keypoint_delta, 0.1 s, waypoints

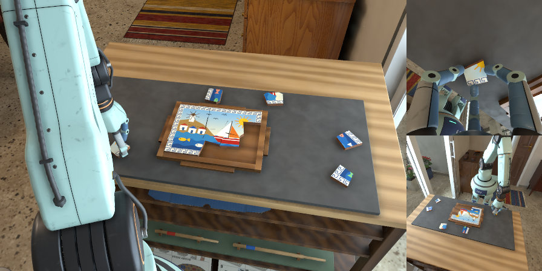R -266 685 584, 0 100 0, 99 0 12, 44, tips 0 -30 147, 26 15 147, -25 15 147. Base. Camera 718, -4 75 66, 100 5 0

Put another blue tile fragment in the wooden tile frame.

R500500500522501503478501498t500507498i493495498m506496498 B500500500
